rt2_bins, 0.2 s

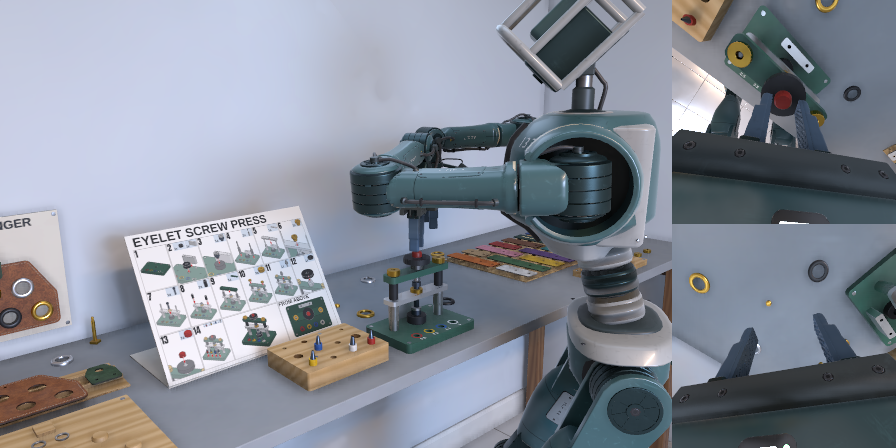R 351 -341 194, -1 -1 -100, -38 92 0, 67. L 342 -86 200, 1 0 -100, -8 -100 0, 29. Base. Camera 134 1192 540, 28 -93 -22, -96 -29 -3

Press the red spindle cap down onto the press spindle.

0 128 128 128 128 128 128 100 128 128 128 128 128 128 255 128 128 128
